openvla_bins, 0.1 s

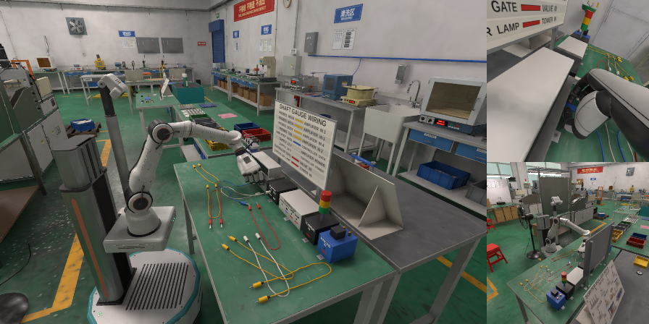R 88 123 1403, 28 83 49, 38 37 -84, 0, tips 23 52 154, 26 82 156, 9 64 89, -14 62 79, -31 59 72. Base. Camera 1554, 0 -91 -42

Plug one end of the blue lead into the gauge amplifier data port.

129 128 129 128 128 128 0 129 130 127 129 126 127 128 128 128 128 128 128 128 128 128 128 128 128
